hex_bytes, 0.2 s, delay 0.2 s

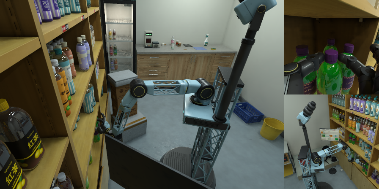R -403 972 1092, -79 0 62, 62 0 79, 29, tips 0 -28 175, 30 95 175, 0 24 178, -30 99 175. Base. Camera 1832, 2 52 85, 100 -3 0

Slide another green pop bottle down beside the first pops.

800800800800800800AA28008168038008837A28007F37FB8008647B8800800800
